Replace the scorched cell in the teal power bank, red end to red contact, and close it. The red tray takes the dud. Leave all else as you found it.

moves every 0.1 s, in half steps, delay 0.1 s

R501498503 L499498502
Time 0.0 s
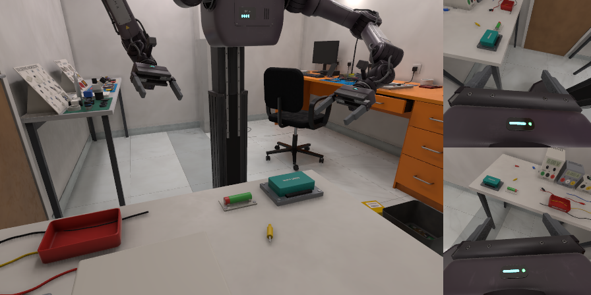C522 R455536443546553428425480437110e408431470 L582555445421550465457496590110e644486539

B503496500
B509487500
L498500499 B518474500
B526463500
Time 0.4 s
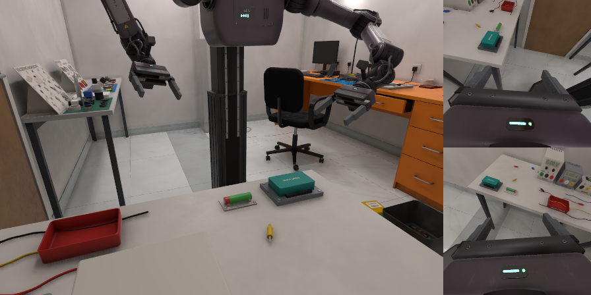C522 R453535438545553428425479437110e404431464 L579555440421549464457497590110e640486533

B531457500
B532455500
R499500502 B530458500
B525465501
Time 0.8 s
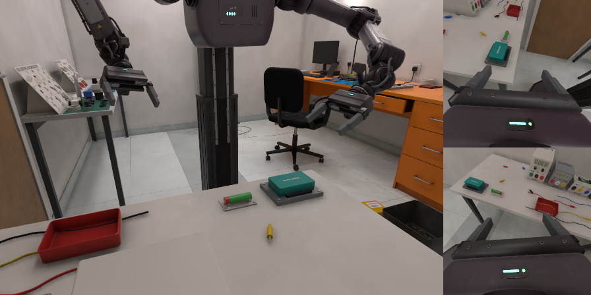C522 R438536413546553429425481437110e392431444 L564555415421550465458496590110e628486512

B517475501
B508488500
hold
hold
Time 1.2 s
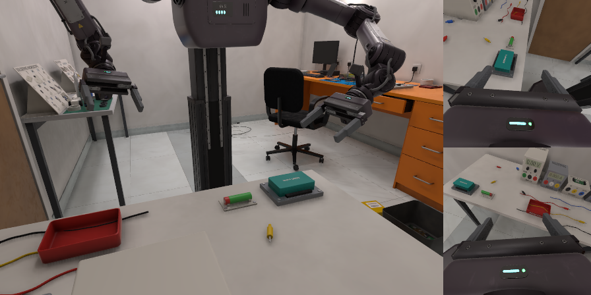C522 R435536408546553429425480437110e388431436 L561555411421550465458496590110e624486506

hold
hold
hold
hold
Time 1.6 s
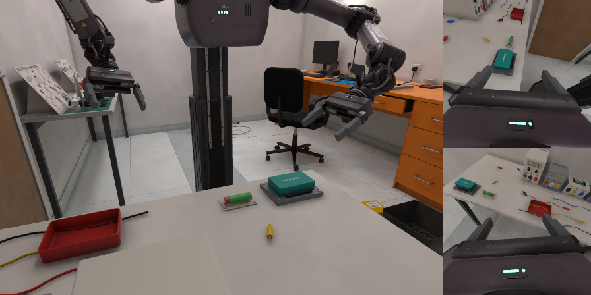C522 R436536409546553428425480437110e388431437 L562555412421550465457496590110e624486505

hold
hold
hold
R502498501500500500460
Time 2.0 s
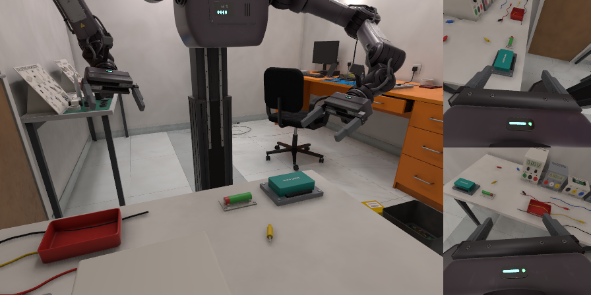C522 R435536409546553428425480437110e388431436 L562555412421550465457496590110e624486505

R508500497502498501460 L495502498503494499500
R517502490501494503460 L490504493503486497500
R532506482503490503500 L487506490506478496500
R547508473506484505500 L485508489506474496500
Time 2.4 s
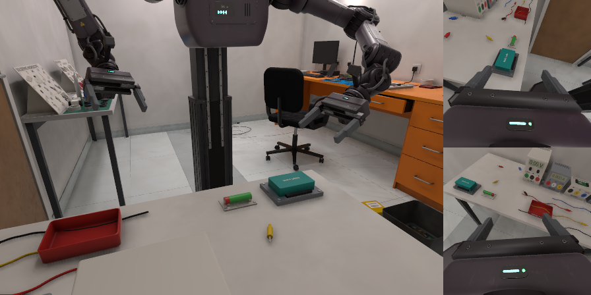C522 R441537405549555433429480432087e389430437 L559557409427553457446494584110e624487507

R557510464508480506460 L483510488509470495500
R565512461510480507460 L482510486509466495500
R567512462510478507460 L481510485509464495500
R565512461510478507460 L480512487509464495500
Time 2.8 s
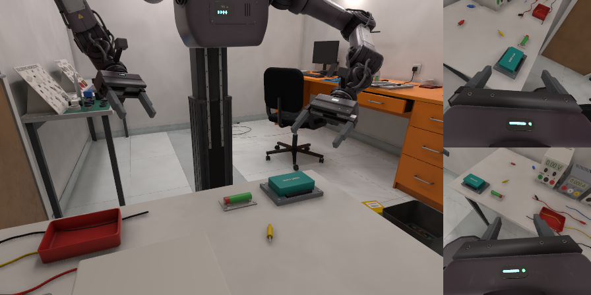C522 R454540397555561444440482422058e390427437 L556559406440558446429491569110e623490510

R564512460510478507468 L480510487510466493500
R564512460509478509500 L480510487510466493500
R564512460509478509500 L482510487509464495500
R565512461510478507500 L481512489509464495500
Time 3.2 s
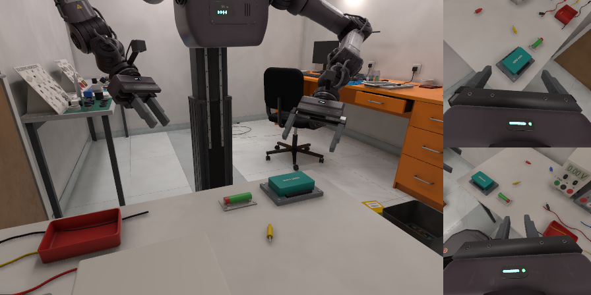C522 R468543388560568458455485412030e388433435 L551562403458565436412490547110e620495509

R565514461510478507500 L482512487510466493500
R565516461509478509500 L482512487511466494500
R564520465509478509500 L483512490509466495500
R560526468508478508500 L483512490509466495500
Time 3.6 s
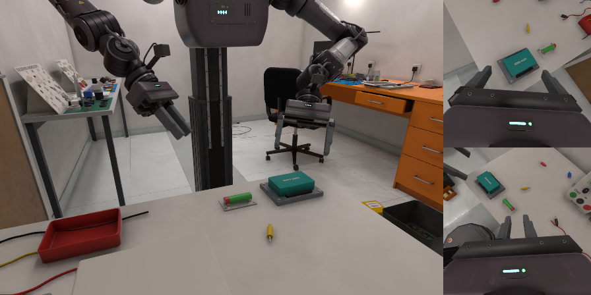C522 R483547379562574474472490405026e385456431 L547564400479571433403491521110e614503504

R557536475509478509500 L482512492510464493500
R556546481509478509500 L483510490510464493500
R554552491510478507500 L484510491511466494500
R547552499508480506500 L484510491509466495500
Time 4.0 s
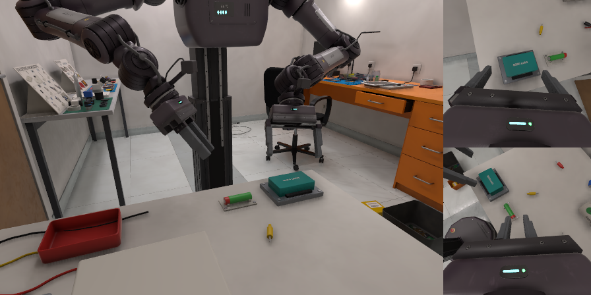C522 R495557373561579489489495401026e395487426 L543567397500577436400495493110e605511496

R536546503506484507500 L484510493509468495500
R525538507504488506500 L485508495509472495500
R515528506505490504500 L487506499506478496500
R509518504 L493504501503484497500
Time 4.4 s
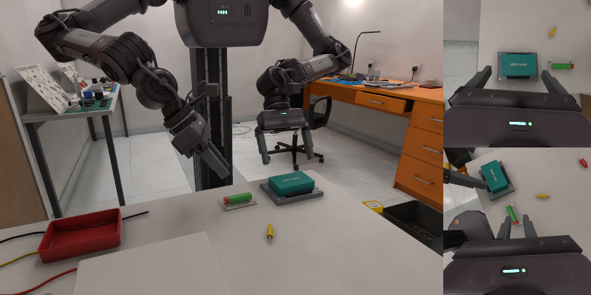C522 R502566373558581499499499400026e405495421 L540569395516581443404499472110e596516489

R505508502500498500500 L497502501501492498500
R503502503 L499500502500496500500
L501498503
hold
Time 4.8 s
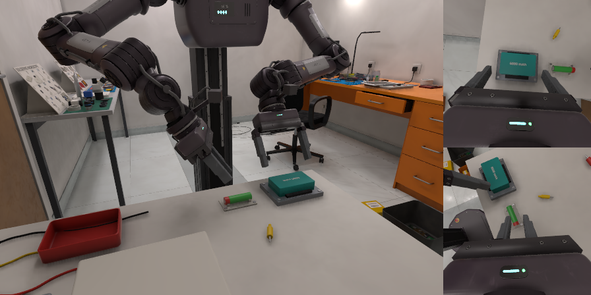C522 R502567374558581500500500400026e406496421 L539570395519581444405500467110e594517487

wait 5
R500496504 L501498503
hold
L500498504
hold
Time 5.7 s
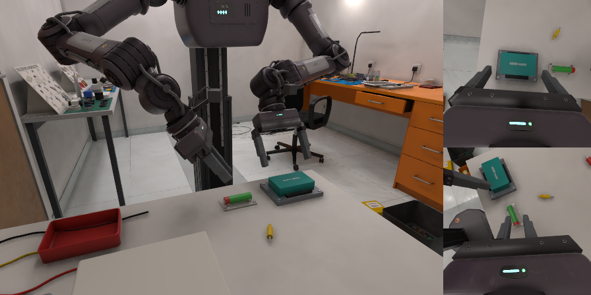C522 R502567374558581500500500400026e405496421 L539570395519581444405500468110e594517487

L501498503
L502500501
L503510493
L505522483
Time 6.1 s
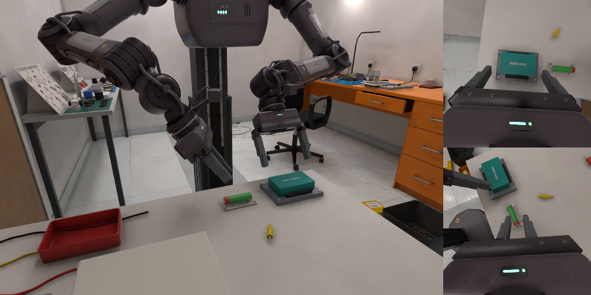C522 R502567374558581500500500400026e405496421 L539571394519581444405500468110e594517487

L507532475
L508536473
L507530479
L506518487
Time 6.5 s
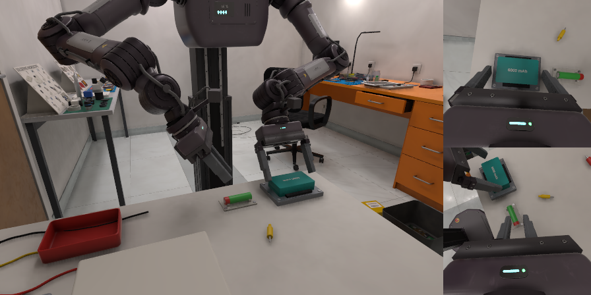C522 R502567374558581500500500400026e405496421 L541578388519581444405500467110e592517483

L502508495
hold
R501498503
hold
L503498503500500500472
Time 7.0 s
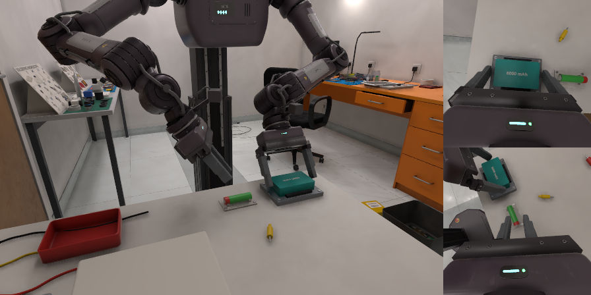C522 R502567374558581500500500400026e405496421 L541579387519581444405500468110e592517483

hold
hold
hold
hold
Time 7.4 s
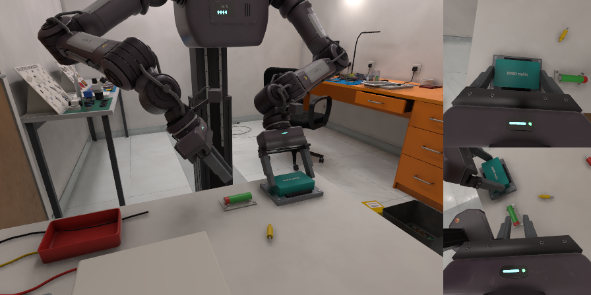C522 R502567374558581500500500400026e405496421 L541579388519581444405500468095e592517483

hold
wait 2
L501484503
L504466502501502498500
L506446496500514500500
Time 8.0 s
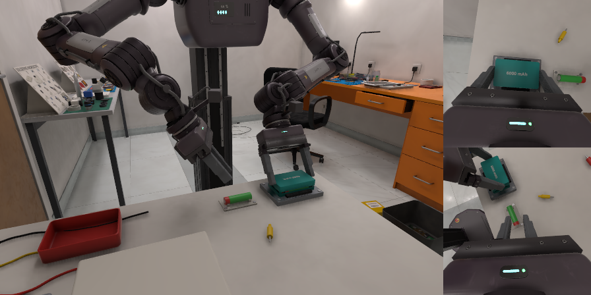C522 R502567374558581500500500400026e405496421 L541576387519581444405500468095e592517483

R503498503 L511440485500524500500
R510500507499496502500 L530456463500530500500e498508514
R521504512500492500500 L549482443500534500500
R540508518502486501500 L558496434500536500500
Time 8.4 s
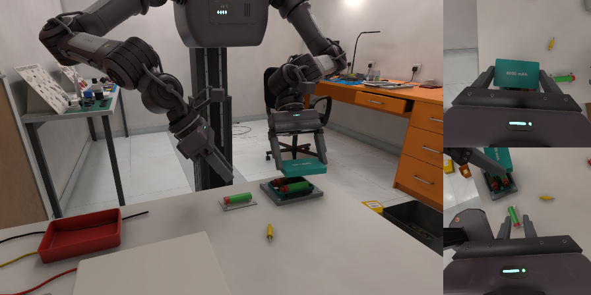C522 R505567375558581501503499400026e407497420 L548567379506581442400501490095e593517486

R557512525502478501500 L561496431499536502500
R566514529500474500500 L561498431499536502500
R567514532497476501500 L560498435500534500500
R560512529497478501500 L553496440500532500500
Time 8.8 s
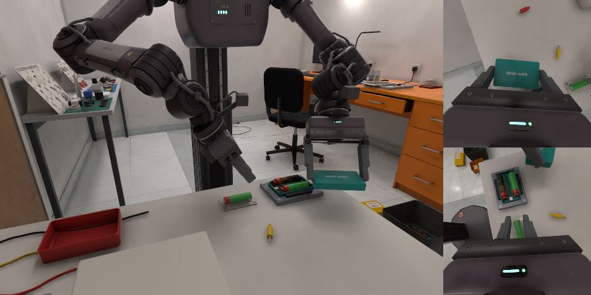C522 R518571381557582512521500402026e419502415 L561567363490581443402500518095e596510477

R547510523500482500500 L547496449500528500500
R532506516500488500500 L537496462498522499500
R521502512500492500500 L524496476498514499500
R512500508 L514496489500508500500
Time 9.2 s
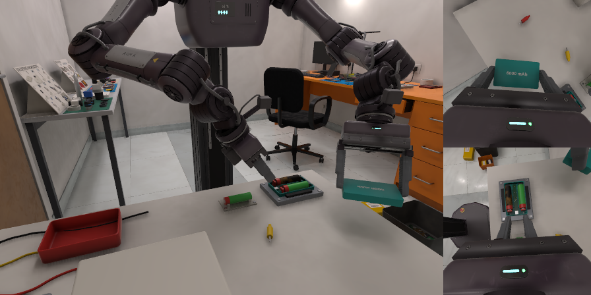C522 R526573384555582518531500405026e427504412 L570567354480581445406500535095e596503468

R505500504500498500500 L506496496
hold
hold
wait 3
R509500510
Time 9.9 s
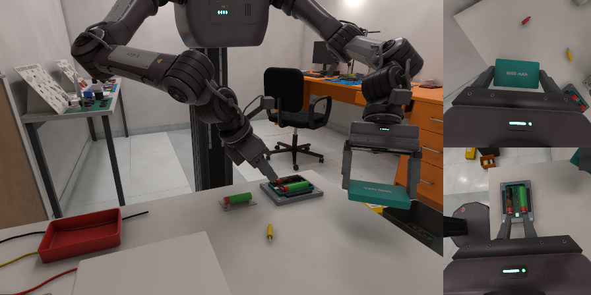C522 R527573384555582519532500405026e428504411 L570567353479581445407500536095e595502466

R520500520
R535502531 L501498503
R544504535
R541508531
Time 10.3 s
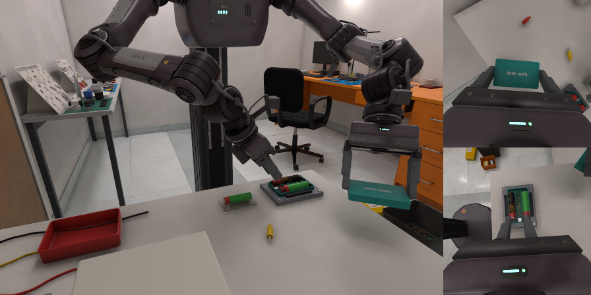C522 R533574389555582519532500405026e431506412 L571567353479581446407500536095e595502466

R529512524
R521516516 L499498502
R519520511
R514518508
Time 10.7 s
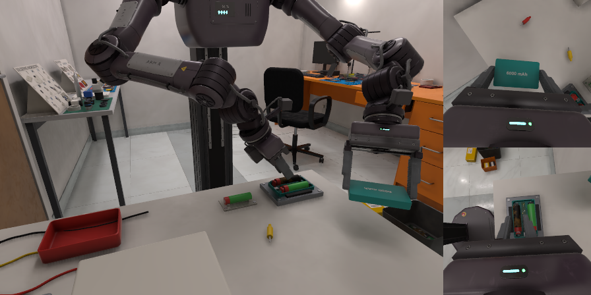C522 R539577393555582519532500405026e436508413 L571567353479581445407500536095e595502466

R510514507
hold
hold
hold
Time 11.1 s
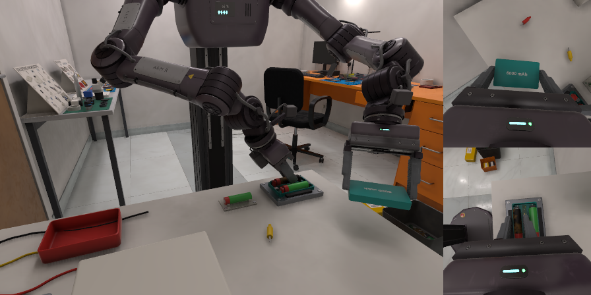C522 R541580394555582519532500405026e437509413 L571567353479581445407500536095e595502466

hold
R499498502499500502475
hold
hold
hold
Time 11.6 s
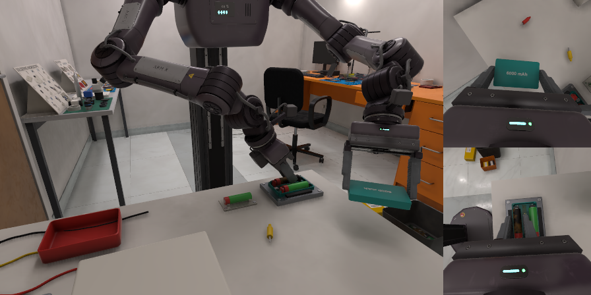C522 R541580394554582518532500405026e437509413 L571567353479581445407500536095e595502466

hold
hold
hold
hold
hold
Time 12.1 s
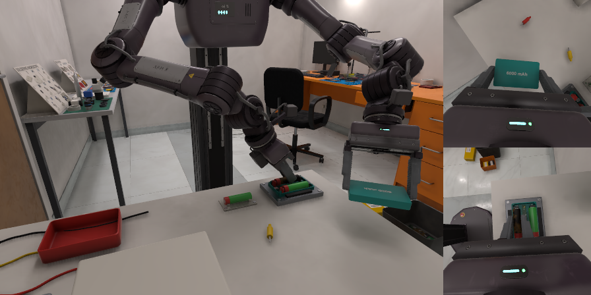C522 R541580394554582518532500405016e437509413 L571567353479581445407500536095e595502466

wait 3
R498500504
hold
hold
R498484504
R497466503
R489440495500508500500
R474432489500516500500
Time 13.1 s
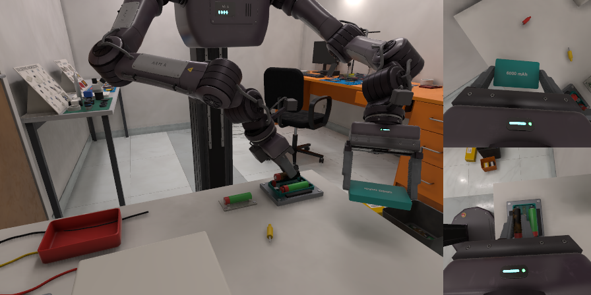C522 R540573394554582517530500405016e434507412 L571567353479581445407500536095e595502466

R445454476501520498500
R415484464501524498500e424486523
R400498460500526500500e418482531
R398500459500526500500
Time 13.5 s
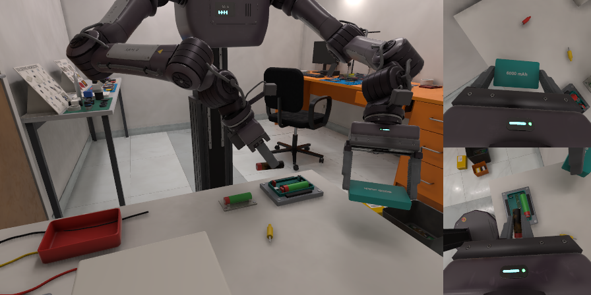C522 R523567386557582507512500401016e418503416 L571567353479581446407500536095e595502466

R400502460500526500500
R400502460500526500500
R400500460500526500500
R402500461498526499500
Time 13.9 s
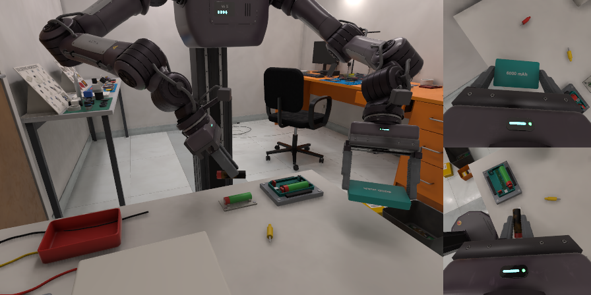C522 R501567376557582496492500400016e402494423 L570567353479581446407500536095e595502466

R400502460498526499500
R400502460500526500500
R400500458499526502500
R400500460499526502500
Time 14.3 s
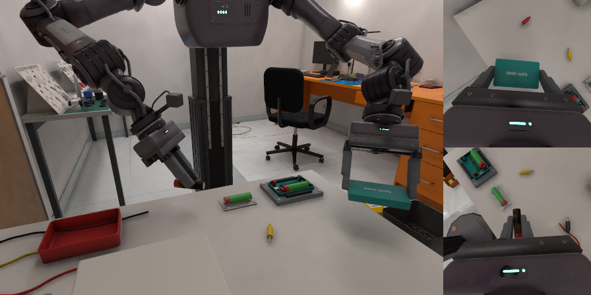C522 R478568367555582484472500404016e392482428 L570567353479581445407500536095e595502466

R398500459500526500500
R397500461500526500500
R399500462500526500500
R399502462500526500500
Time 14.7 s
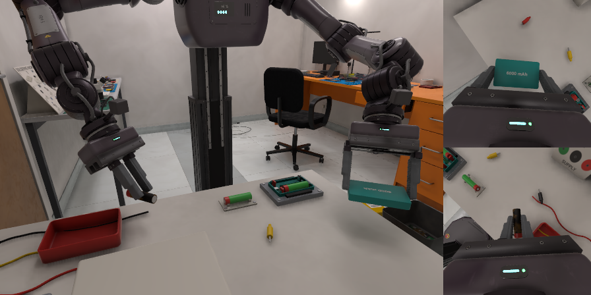C522 R455569357551582474453500412016e387470431 L570567353479581445407500536095e595502466

R407500463499526502500
R415500469499522502500
R434500477498516499500
R455498484498512499500
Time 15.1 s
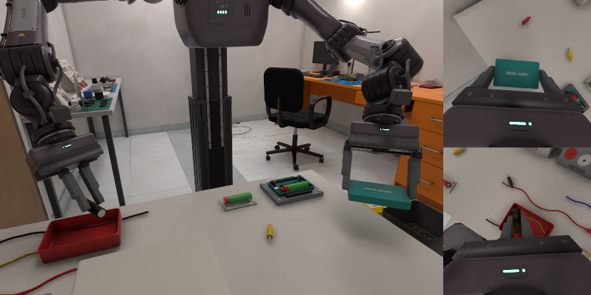C522 R435569348546582465439500421016e386465431 L570567353479581445407500536095e595502466

R475498493499508502500
R489498500
hold
R501496503
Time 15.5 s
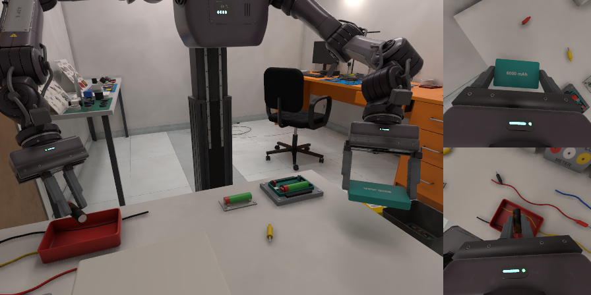C522 R433569347544582464437500423016e385464431 L570567353479581445407500536095e595502466

hold
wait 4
R502496505
hold
hold
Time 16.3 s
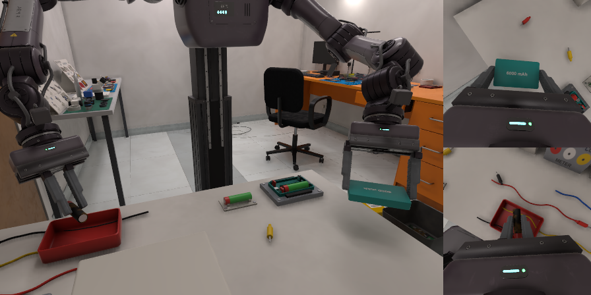C522 R433569348544582464437500423016e385464431 L570567353479581445407500536095e595502466

hold
R503512503
R505528504
R507542503
R507548503
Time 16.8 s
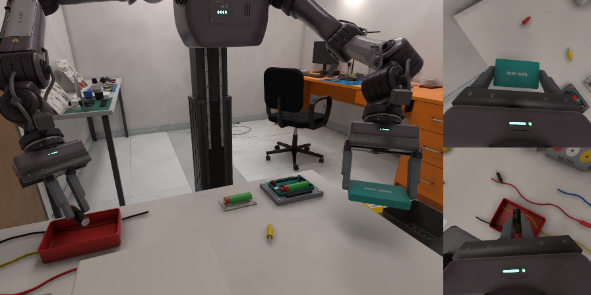C522 R434574348544582464437500422016e386471432 L570567353479581445407500536095e595502466

R506538505
R505524504
R503510503
hold
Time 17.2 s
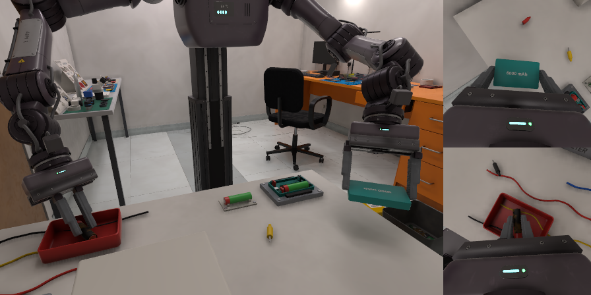C522 R435582348544582464437500422016e388477432 L570567353479581445407500536095e595502466

hold
hold
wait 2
R497496501
hold
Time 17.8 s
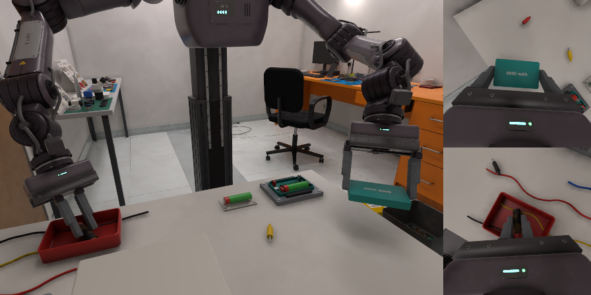C522 R435582348544582464437500423016e388477432 L570567353479581446407500536095e595502466

hold
R500498504
hold
R501498503500500500516
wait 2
